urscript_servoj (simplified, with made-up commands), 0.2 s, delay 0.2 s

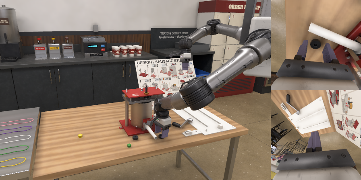R joints 104 48 -118 117 104 -61 -148, 433 -184 300, -13 25 -96, 47 -84 -28, 0. L joints 53 49 -92 95 60 -64 -70, 444 285 34, 0 0 -100, 84 -55 0, 47. Torso joints 430. Base. Camera 160 1262 631, 39 -86 -33, -91 -42 1
right: servoj([1.8076, 0.8437, -2.0594, 2.0460, 1.8214, -1.0578, -2.5910])
right: rq_move(255)
left: servoj([0.9199, 0.8606, -1.6030, 1.6663, 1.0553, -1.1098, -1.2157])
left: rq_move(126)
set_torso([0.430])
set_base([0.000, 0.000, 0.0000])

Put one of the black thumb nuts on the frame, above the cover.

left: servoj([0.8991, 0.8449, -1.6054, 1.6312, 1.0421, -1.0816, -1.2234])
left: rq_move(148)
